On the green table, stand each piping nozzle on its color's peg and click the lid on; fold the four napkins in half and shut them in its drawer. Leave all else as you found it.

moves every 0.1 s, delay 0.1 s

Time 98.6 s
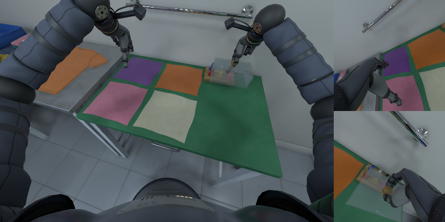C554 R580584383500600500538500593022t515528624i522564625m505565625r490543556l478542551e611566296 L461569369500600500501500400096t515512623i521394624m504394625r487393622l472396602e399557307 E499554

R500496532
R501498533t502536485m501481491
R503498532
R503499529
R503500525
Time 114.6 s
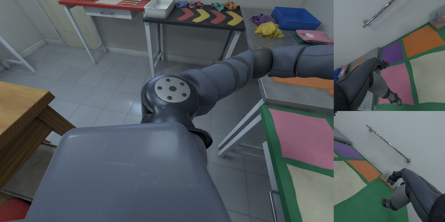C554 R614586186552586503585448505048t515515624i524578625m507578625r490540566l479539560e544575106 L634570277500600500400500494096t515512623i521394624m504394625r487393622l472396602e567557335 E586554

hold
hold
E499500
E487501
E463502
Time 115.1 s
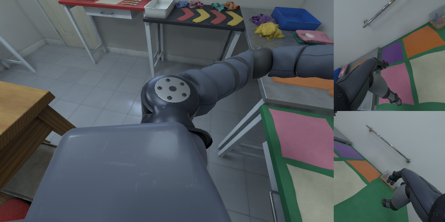C554 R614586186552585503585448506048t515515624i524578625m507578625r490540566l479539560e545575107 L633569278500600500400500493096t515512623i521394624m504394625r487393622l472396602e567557336 E586554

E432502
E401503
E375504
E356505
E345505
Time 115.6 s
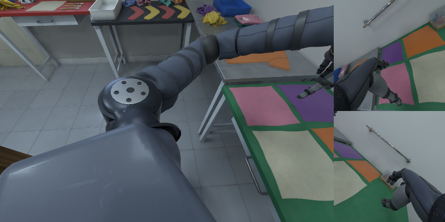C555 R622586243545585526574448543048t515515624i524578625m507578625r490540566l479539560e596575141 L599569333500600500414500449096t515512623i521394624m504394625r487393622l472396602e514557356 E559555

E343505
E350505
E366505
E390504
E420503
